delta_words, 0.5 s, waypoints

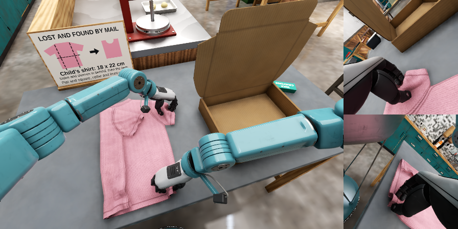R -8 540 141, -1 100 0, -100 -1 -8, 19, tips 16 30 125, 21 63 126, 4 64 125. L -22 540 442, 0 100 0, -87 0 -49, 27, tips 16 -26 124, 21 -69 125, 4 -67 125. Base. Head 0 52. Camera 555, 0 79 62, 100 0 0

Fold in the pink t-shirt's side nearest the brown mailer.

R left 4 down 4 near 2 tipright 1 close 19t500509499i500488499m500490500 L left 7 down 5 near 2 tipaway 0 close 14t499492500i500506500m500508500 B500500500 E501500
